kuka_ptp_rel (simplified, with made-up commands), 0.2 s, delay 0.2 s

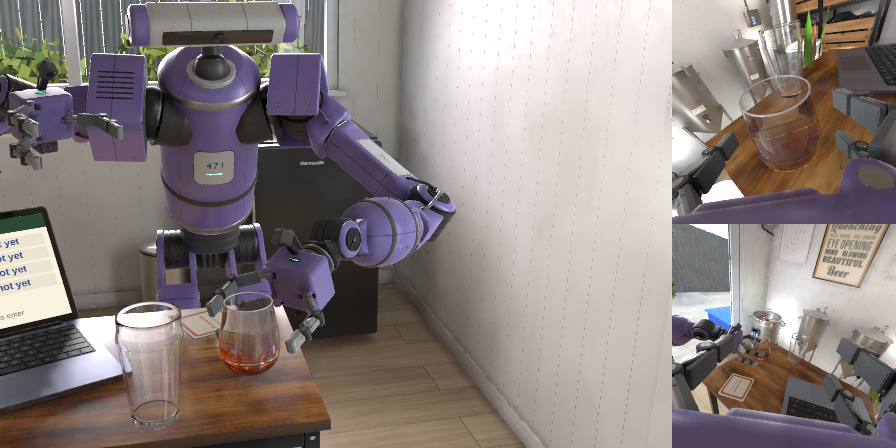R joints -18 78 64 144 -104 26 26, 491 -241 1206, 85 51 -16, 51 -86 -2, 128. L joints 68 51 -38 101 -128 30 11, 733 -9 953, 65 -68 -35, -72 -69 0, 128. Torso joints 396. Camera 1777 -132 1468, -92 22 -31, 23 97 1

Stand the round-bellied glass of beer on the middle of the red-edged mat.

R: PTP_REL {A1 -0.02, A2 -0.01, A3 0.00, A4 -0.02, A5 0.05, A6 -0.03, A7 -0.06}
L: GRIP(115.0)
